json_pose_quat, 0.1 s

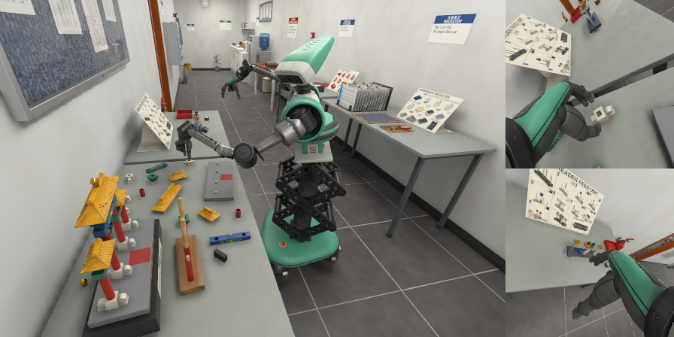R 521 -297 285, 1 0 -100, 99 -17 1, 96, tips 15 -12 123, 24 105 124, 6 106 125, -10 40 66, -22 39 59. L 650 158 59, -1 1 -100, -59 81 1, 47, tips 15 -16 124, 24 -78 125, 6 -78 125, -10 -40 66, -22 -39 59. Base. Camera 109 1267 672, 14 -86 -50, -98 -18 3
{"right": {"position": [0.521, -0.297, 0.285], "rotation": [0.004, 0.764, 0.645, 0.003], "gripper": 0.096, "thumb": [0.015, -0.012, 0.123], "index": [0.024, 0.105, 0.124], "middle": [0.006, 0.106, 0.125], "ring": [-0.010, 0.040, 0.066], "little": [-0.022, 0.039, 0.059]}, "left": {"position": [0.650, 0.158, 0.059], "rotation": [0.001, 0.308, -0.951, -0.006], "gripper": 0.047, "thumb": [0.015, -0.016, 0.124], "index": [0.024, -0.078, 0.125], "middle": [0.006, -0.078, 0.125], "ring": [-0.010, -0.040, 0.066], "little": [-0.022, -0.039, 0.059]}, "base": [0.000, 0.000, 0.000]}

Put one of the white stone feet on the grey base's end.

{"right": {"position": [0.521, -0.296, 0.285], "index": [0.023, 0.106, 0.124]}, "left": {"position": [0.649, 0.155, 0.052], "rotation": [0.001, 0.308, -0.951, -0.004], "middle": [0.007, -0.078, 0.125], "ring": [-0.011, -0.040, 0.066]}}
